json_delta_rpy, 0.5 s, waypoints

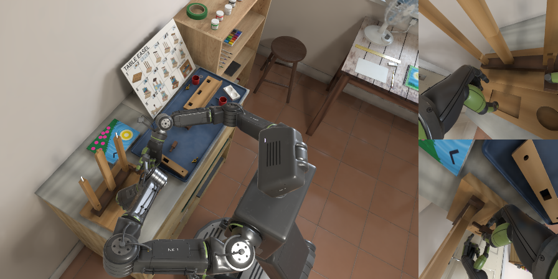R 524 61 104, -7 100 -1, -3 -1 -100, 3, tips 15 34 124, 16 60 125, 7 45 63, -10 43 56, -22 42 51. L 473 184 93, 1 -2 -100, -70 -71 1, 36, tips 15 -12 124, 15 -81 125, 6 -44 74, -10 -40 66, -21 -39 60. Base. Camera 84 483 1276, 19 -51 -84, -87 -49 10

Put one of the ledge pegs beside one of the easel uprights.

{"right": {"position": {"x": 4.6, "y": 0.7, "z": 1.8}, "rotation": {"roll": -1.1, "pitch": -1.8, "yaw": 0.0}, "grip": 0.00, "thumb": {"thumb_x": 1.0, "thumb_y": 13.0, "thumb_z": -4.0}, "index": {"index_x": 2.3, "index_y": -13.4, "index_z": -4.6}, "middle": {"middle_x": -0.1, "middle_y": -0.5, "middle_z": 0.7}, "ring": {"ring_x": -0.2, "ring_y": -0.1, "ring_z": -0.3}, "little": {"little_x": 0.5, "little_y": -0.4, "little_z": 0.3}}, "left": {"position": {"x": 0.0, "y": -0.2, "z": 0.1}, "thumb": {"thumb_x": 0.1, "thumb_y": -0.1, "thumb_z": 0.0}, "index": {"index_x": 0.0, "index_y": 0.1, "index_z": 0.0}, "middle": {"middle_x": 0.0, "middle_y": 0.0, "middle_z": 0.1}, "ring": {"ring_x": -0.1, "ring_y": 0.0, "ring_z": -0.1}, "little": {"little_x": 0.3, "little_y": 0.1, "little_z": 0.1}}, "base": {"forward": 0.0, "left": -0.2, "turn_left": 0.0}}
